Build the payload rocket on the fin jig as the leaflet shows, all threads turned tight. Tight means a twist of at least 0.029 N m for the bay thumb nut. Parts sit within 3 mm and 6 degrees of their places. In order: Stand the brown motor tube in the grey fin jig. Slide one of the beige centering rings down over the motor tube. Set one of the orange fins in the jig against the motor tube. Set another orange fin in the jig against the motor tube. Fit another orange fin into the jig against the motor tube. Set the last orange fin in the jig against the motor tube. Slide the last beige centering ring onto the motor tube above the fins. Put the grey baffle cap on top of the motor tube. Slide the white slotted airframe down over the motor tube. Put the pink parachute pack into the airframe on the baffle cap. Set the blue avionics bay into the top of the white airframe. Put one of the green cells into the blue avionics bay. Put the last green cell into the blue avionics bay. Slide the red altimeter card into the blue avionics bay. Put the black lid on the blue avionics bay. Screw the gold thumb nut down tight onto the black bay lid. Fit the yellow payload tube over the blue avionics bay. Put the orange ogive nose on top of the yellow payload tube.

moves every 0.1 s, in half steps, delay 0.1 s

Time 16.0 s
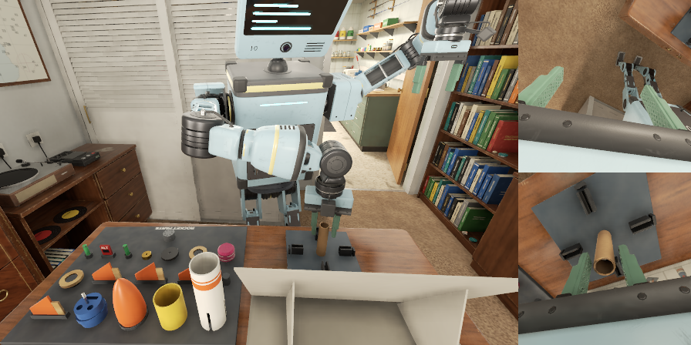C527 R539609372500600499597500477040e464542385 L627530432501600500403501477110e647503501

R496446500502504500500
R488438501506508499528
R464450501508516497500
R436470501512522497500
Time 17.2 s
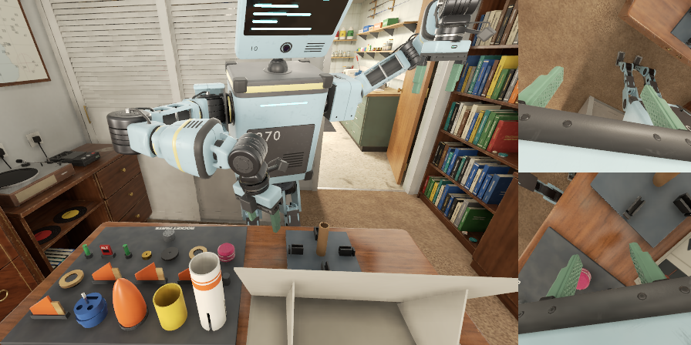C527 R495602373518596519575499433068e411543394 L627530432500600501403501477110e647503501

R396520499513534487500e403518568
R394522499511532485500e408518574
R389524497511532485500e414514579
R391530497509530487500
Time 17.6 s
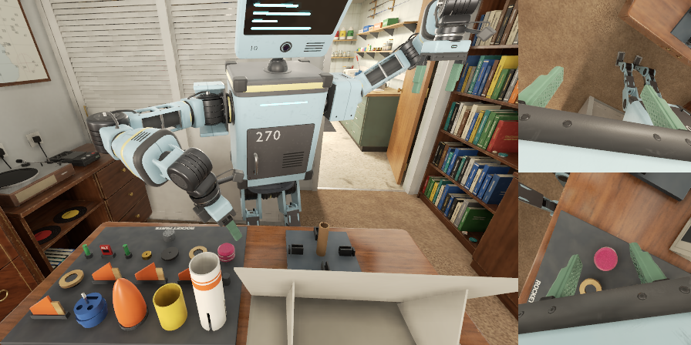C527 R472606373533592522556499417068e391547410 L627530432501600501403501477110e647503501

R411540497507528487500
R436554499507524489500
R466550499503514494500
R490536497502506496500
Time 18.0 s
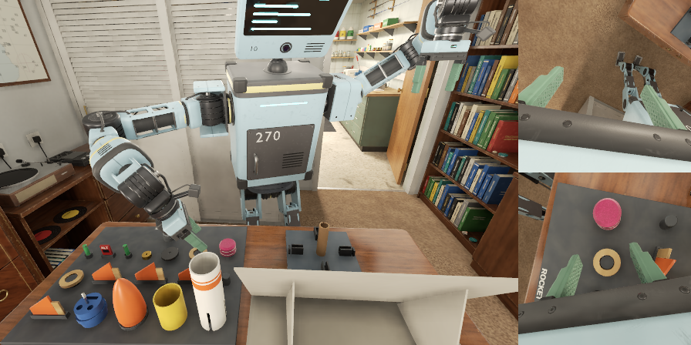C527 R455616372545587519538500408068e383550421 L627530433501600500403501477110e647503501

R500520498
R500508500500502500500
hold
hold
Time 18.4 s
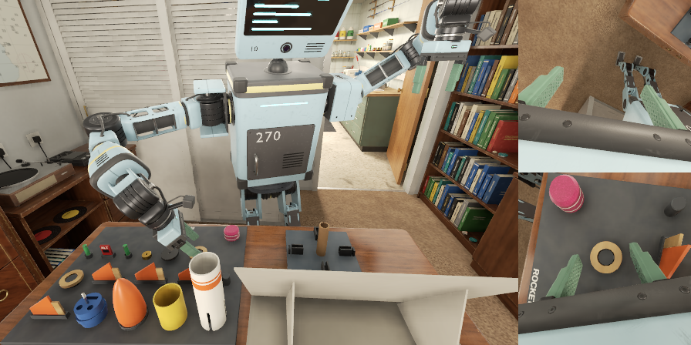C527 R454619372547586518537500407068e383551421 L627530432501600500403501477110e647503501

R502514500498500500500
R504528502
R502528502498500500500
R500520500
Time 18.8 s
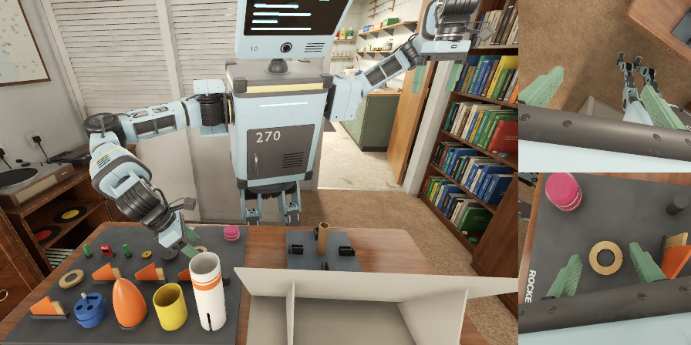C527 R455623372547587518537499407068e383552421 L627530432501600500403501477110e647503501

R500510500498500500500
hold
hold
R500500500500500500472
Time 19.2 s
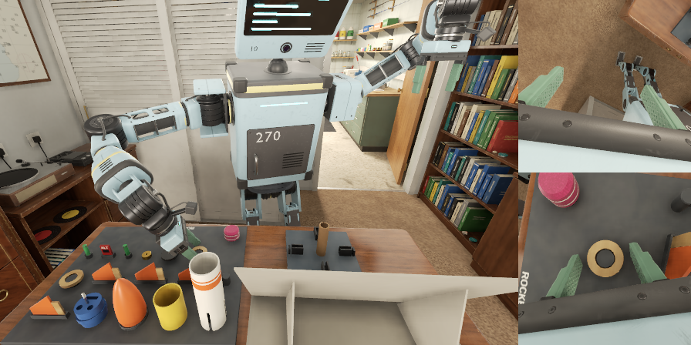C527 R455625372547587517537498407068e383552421 L627530432501600500403501477110e647503501

hold
hold
hold
hold
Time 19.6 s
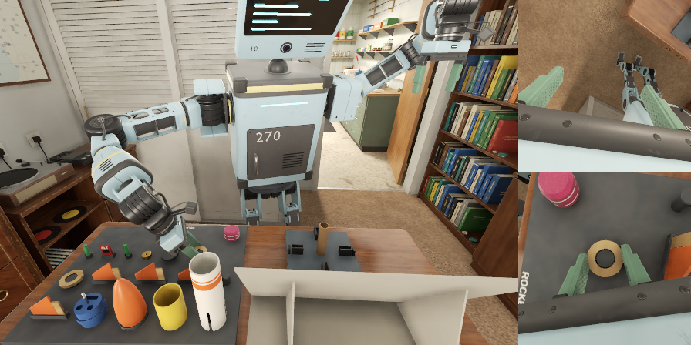C527 R455625372547587517537498407046e383552421 L627530432501600500403501477110e647503501

hold
R500498500500500500492
R500494500
R500490500
R502486500
R504476500
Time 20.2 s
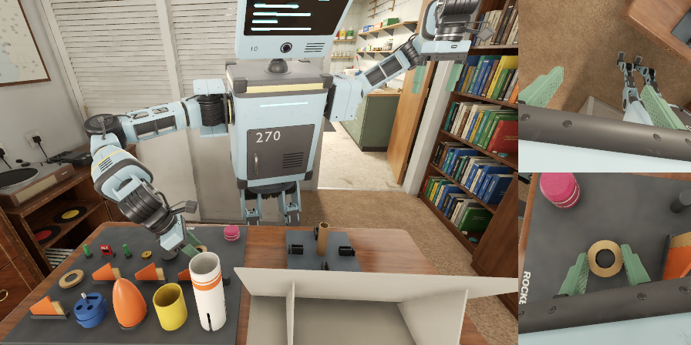C527 R455623372547587517537498407045e383552421 L627530432501600500403501477110e647503501

R508466499500500502500
R528452500500500504500
R552444502498500504500
R582446499498500504500e531482457
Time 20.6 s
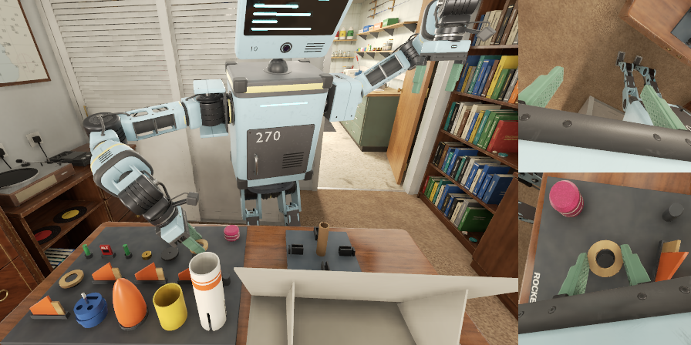C527 R457617372546587517537499407045e384551420 L627530432501600500403501477110e647503501

R604456499499502506500
R616464500499502506500
R619468502498502504500
R618468500498502504500
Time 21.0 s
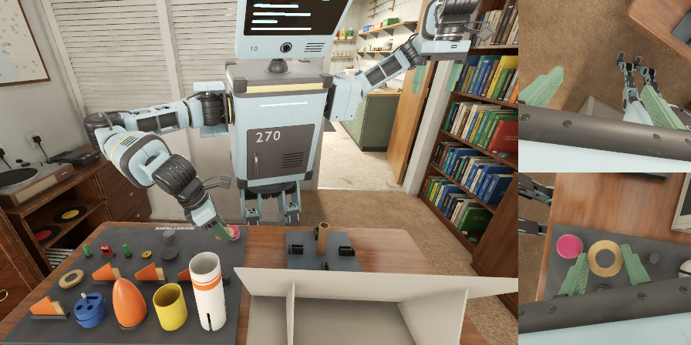C527 R478607372542590515536499407045e393548409 L627530432501600501403501477110e647503501

R616468500499502506500e589478432
R614470500499502506500e595474438
R616470500497502506500e602474445
R616470500497502506500
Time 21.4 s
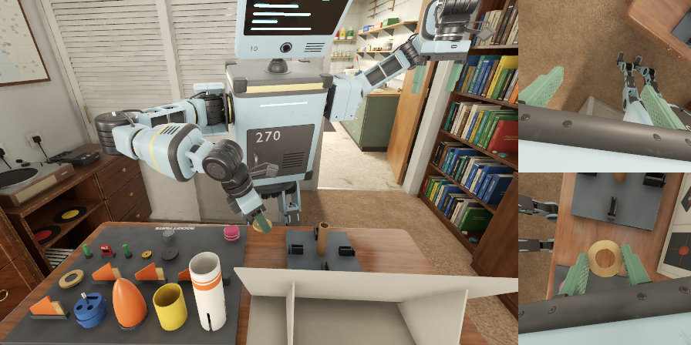C527 R503600373538592514534500406045e411544395 L627530432501600500403501477110e647503501

R616468500499502506500
R610474501498502504500
R602478501498500504500
R580492501498500504500
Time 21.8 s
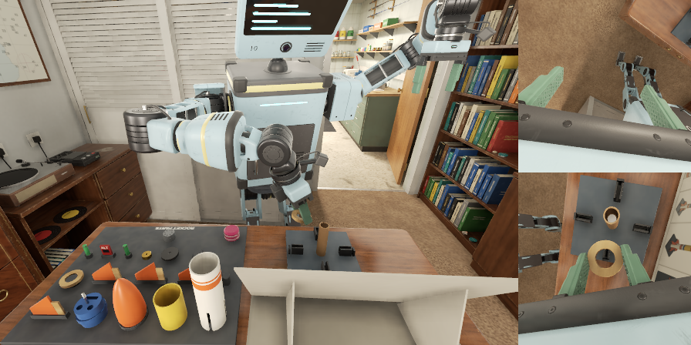C527 R531593373533594511533500406045e440539385 L627530432501600501403501477110e647503501

R556510501
R530526499
R510530499
R502518500
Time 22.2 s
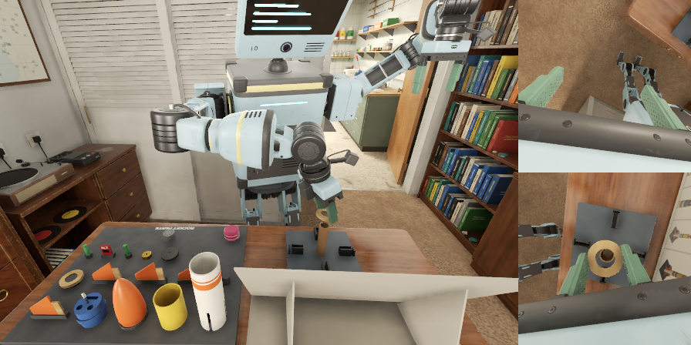C527 R541596373531594511533500406045e449541384 L627530432501600500403501477110e647503501

R500506500
hold
R500500500500500502500
hold
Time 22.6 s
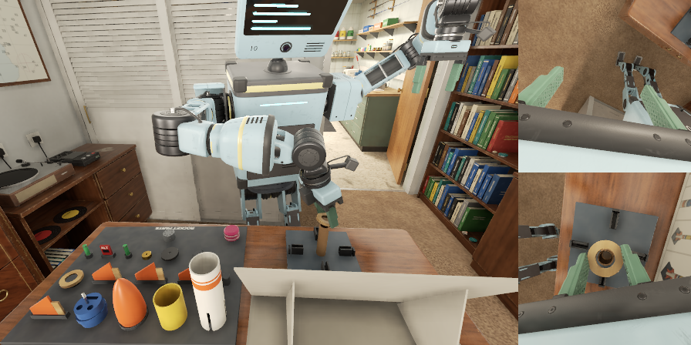C527 R541597373532594511533500406045e449541384 L627530432501600500403501477110e647503501

hold
R498510502498500500500e498494500
R498516502496500500500
R498516500
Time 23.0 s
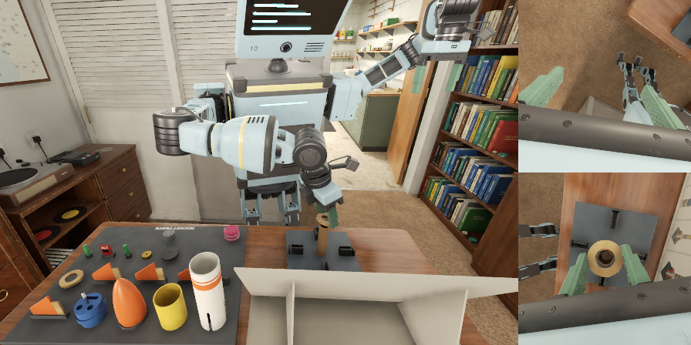C527 R541599373531595510533499406045e449540384 L627530432501600501403501477110e647503501

R500512498
hold
R498502500
R496500500
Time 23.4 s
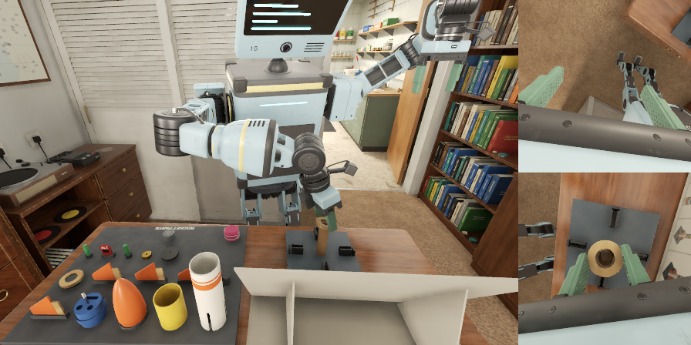C527 R541601373531595509533499406045e449541384 L627530432501600500403501477110e647503501

R496502498
hold
R500502500500500498500
R500502500501500494500
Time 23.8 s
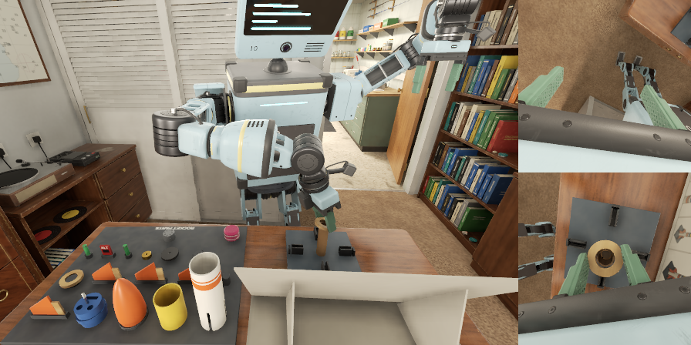C527 R541601373531595509533499406045e448541384 L627530432501600500403501477110e647503501

R498504500503500488500
R500504500506500481500
R500502500508500479500
R500500500506500481500
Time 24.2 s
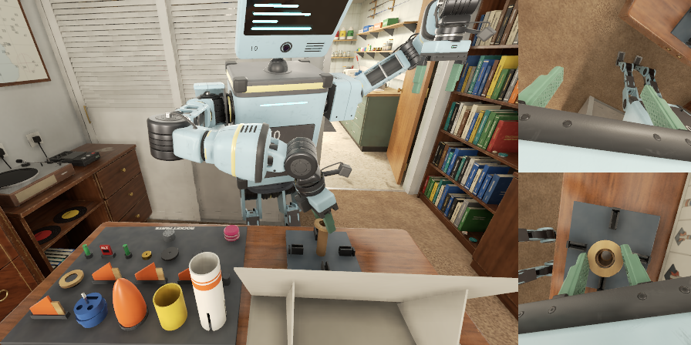C527 R541602373540591512533498406045e443546384 L627530432501600500403501477110e647503501

R500502500505500488500
R500502500501500494500
hold
R500500500500500500500
